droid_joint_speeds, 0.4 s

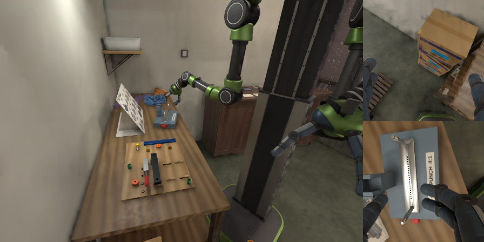R joints 92 -7 109 29 -60 126, 108 -664 161, -5 -25 -97, -68 72 -15, 48, tips 0 -61 145, 12 4 144, -12 4 144. L joints 18 -2 138 51 -104 85, 502 240 382, 64 0 -77, 0 -100 0, 126, tips 0 75 145, 12 -74 147, -12 -74 147. Torso joints 769. Base. Camera 890 239 618, -62 -64 -45, -73 69 2

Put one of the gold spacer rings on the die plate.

[0.00, 0.00, 0.00, 0.00, 0.00, 0.00, 0.50, 0.000, -0.010, 0.003, 0.000, 0.054, 0.016, 0.000, 0.054, 0.015, 0.00, 0.00, 0.00, 0.00, 0.00, 0.00, 0.00, 0.000, 0.000, 0.000, 0.000, 0.000, 0.000, 0.000, 0.000, 0.000, 0.000, 0.000, 0.000, 0.000]
